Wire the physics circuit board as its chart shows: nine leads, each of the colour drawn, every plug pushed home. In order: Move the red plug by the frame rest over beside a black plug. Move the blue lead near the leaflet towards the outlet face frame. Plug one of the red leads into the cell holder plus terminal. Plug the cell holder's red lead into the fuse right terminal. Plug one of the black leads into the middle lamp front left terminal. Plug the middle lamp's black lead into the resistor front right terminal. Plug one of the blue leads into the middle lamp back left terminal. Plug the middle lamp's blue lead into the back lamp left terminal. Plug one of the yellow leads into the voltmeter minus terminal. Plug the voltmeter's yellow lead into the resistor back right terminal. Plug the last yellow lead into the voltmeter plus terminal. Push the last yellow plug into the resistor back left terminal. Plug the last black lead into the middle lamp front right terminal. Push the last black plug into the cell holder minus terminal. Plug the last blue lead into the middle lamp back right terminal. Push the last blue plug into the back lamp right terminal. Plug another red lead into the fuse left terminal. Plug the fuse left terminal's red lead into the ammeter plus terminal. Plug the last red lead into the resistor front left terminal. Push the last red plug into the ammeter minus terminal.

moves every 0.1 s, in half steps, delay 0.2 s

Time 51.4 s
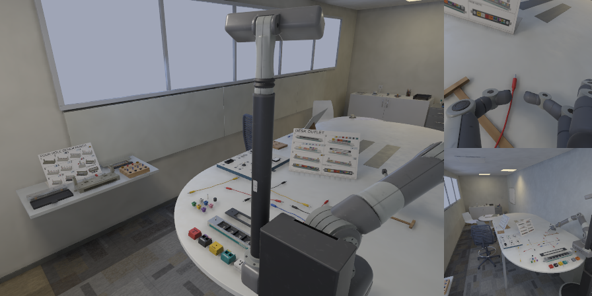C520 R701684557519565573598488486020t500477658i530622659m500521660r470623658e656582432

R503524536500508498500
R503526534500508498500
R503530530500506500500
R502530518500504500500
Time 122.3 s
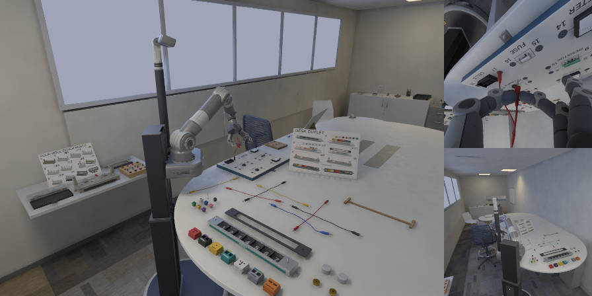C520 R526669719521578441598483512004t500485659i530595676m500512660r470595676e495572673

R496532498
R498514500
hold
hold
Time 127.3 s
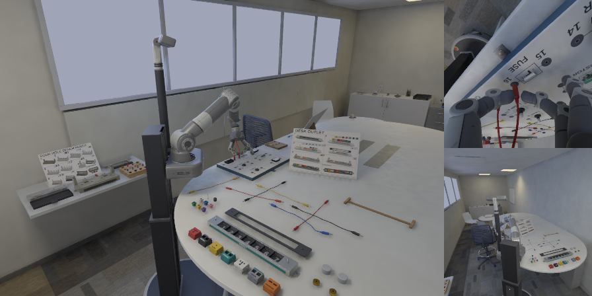C520 R528685715513592463599486500013t500481658i530596676m500516661r470596675e508570657

R501496490543500508500t500507500i500516488m500495500r500514489
R501498494528500506500t500507500
Rr500506495
Rt500501500m500494499
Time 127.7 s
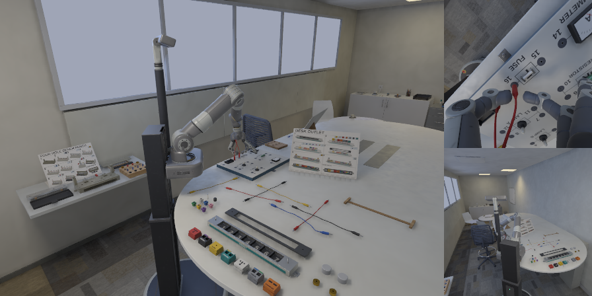C520 R527684714509599495599490497017t500478658i530620661m500519660r470619662e513563635

Rt500498500m500494500
hold
R500500498m500495500
Rt500504498i500501499m500496497r500498502
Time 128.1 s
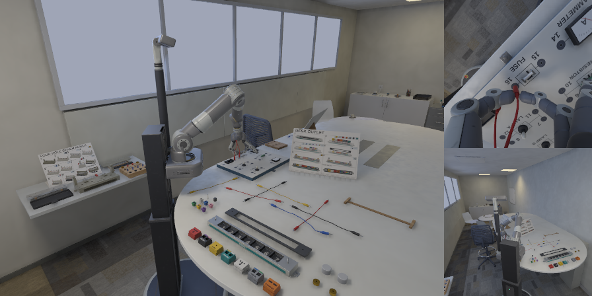C520 R527684715508600499600492497006t500482658i530623659m500512660r470624657e514562632

Rt500509496i500497502m500490493r500493506
Rt500512495i500493506m500487491
Ri500491507r500492506
R500502498i500493505m500485491r500492506
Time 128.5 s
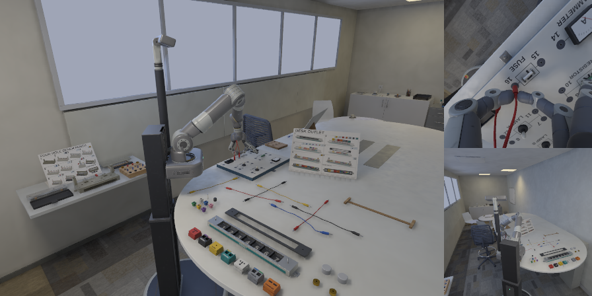C520 R527684715508600499600492497004t500481658i530621660m500509660r470623659e514562632

Rt500512494i500494504r500492506
R502506500i500494504r500492505
R502510500i500493504m500484490r500492505
R502514498i500493504r500492505
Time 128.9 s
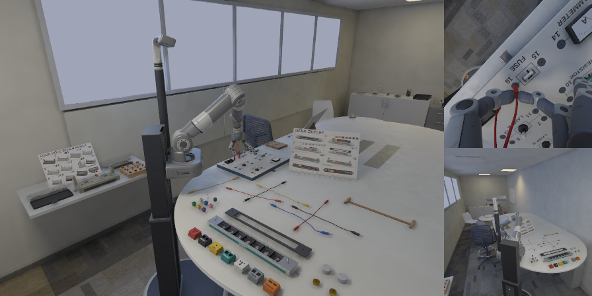C520 R527684714508600499600492497004t500482658i530611668m500509661r470613666e514562632

R502516498r500492505
R500520498i500495503r500492504
R500522498
R502520500i500496502
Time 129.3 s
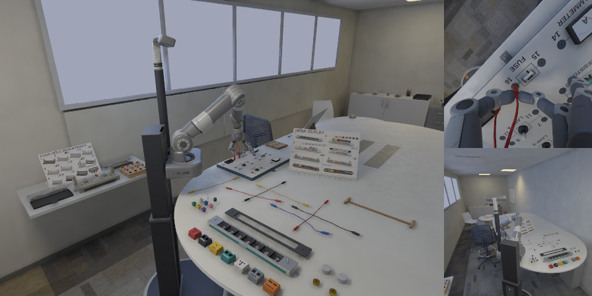C520 R527685715508600500600492497004t500482658i530604672m500510660r470604672e514563632

R502520498r500496502
hold
Ri500498501
hold
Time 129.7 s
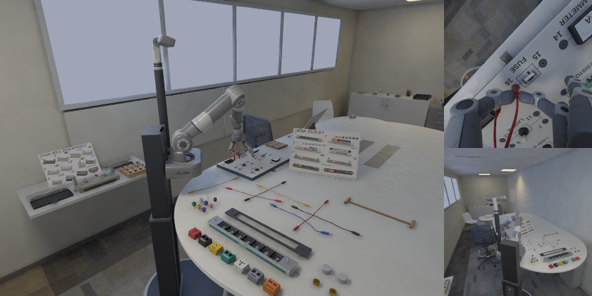C520 R527686715508600500600492497004t500483658i530599675m500510660r470598675e514563633

hold
R502512498t500506498m500491496
R502504498t500500499i500501499m500499500
R502502502t500498500m500501500
R501498508t500497500m500503500e504506502
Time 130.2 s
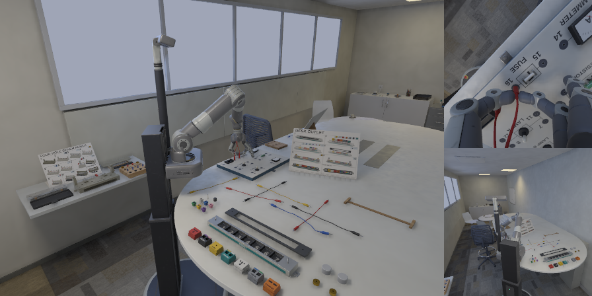C520 R527686715508600500600492497004t500482658i530597676m500510660r470595677e514563633

R502492522t500496500m500505500e503508510
R503484536t500494500i500508496m500509500r500509496e498506522
R500476544t500497500i500515491m500508500r500517491e496504528
R500472544i500516490r500518489e494502526
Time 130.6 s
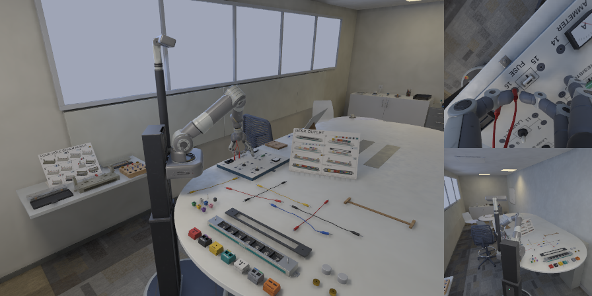C520 R528685717508600500600492497009t500480658i530598675m500512660r470595677e515564634

R502460526i500516489r500514491e489492511
R501446508i500513490r500512491e485478493
R500418498i500510492r500512491e476462480
R501394494e468452473
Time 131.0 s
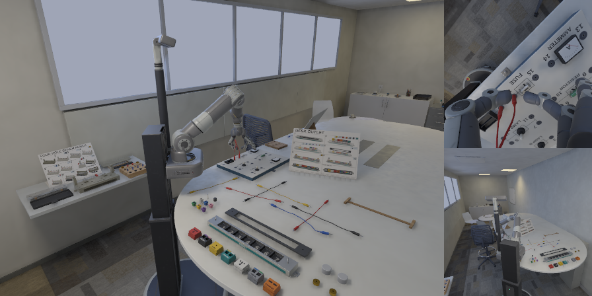C520 R528677726508600499600492497020t500477658i530617664m500520660r470614666e513564638

R510390481500504500500e465450465
R519400462498508500500r500502498e466452457
R532426435496512500500r500501499e471460447
R544452414496516500500r500501499e473466441
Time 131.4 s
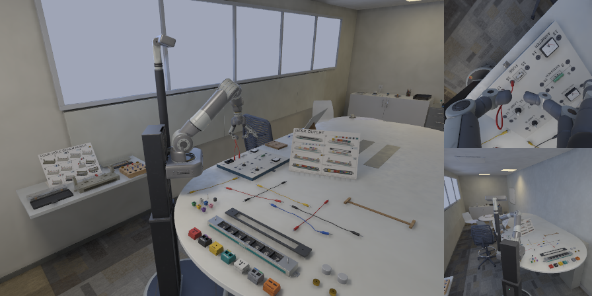C520 R529654722509600500599491495020t500477658i530624658m500520660r470623658e506554632

R549478402496518500500e477472440
R549492398496520500500e481478444
R549500400496522498500e480482450
R549502402496524498500e482484454
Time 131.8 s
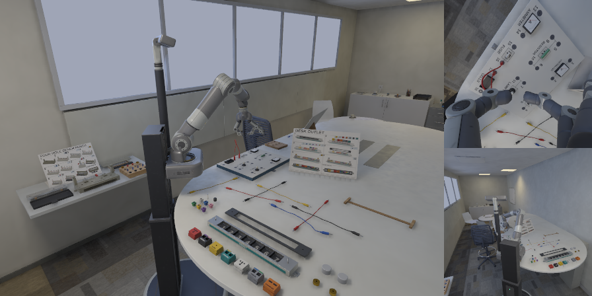C520 R537645706510600497598490485020t500477658i530624657m500520660r470624657e500546619

R547500404496524500500e482486458
R547500406498526500500e481488462
R547500406498528498500e481490464
R547500406498528498500e485492467
